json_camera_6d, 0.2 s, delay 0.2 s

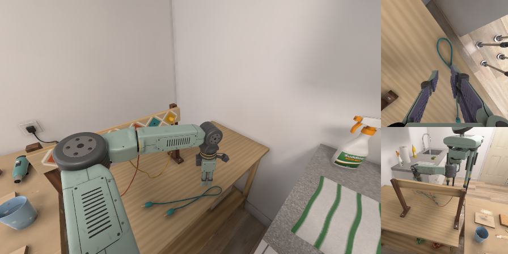R 68 234 627, -1 86 52, 4 52 -86, 27. Base. Camera 1360, 0 -86 -51
{"arm": {"position": [0.068, 0.234, 0.627], "rotation": [0.999, -0.014, 0.035, 0.037, 0.517, -0.855], "gripper": 0.027}, "base": [0.000, 0.000, 0.000]}

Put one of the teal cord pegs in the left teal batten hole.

{"arm": {"position": [-0.046, 0.249, 0.601], "rotation": [0.996, -0.029, 0.085, 0.087, 0.513, -0.854], "gripper": 0.027}, "base": [0.000, 0.000, 0.000]}
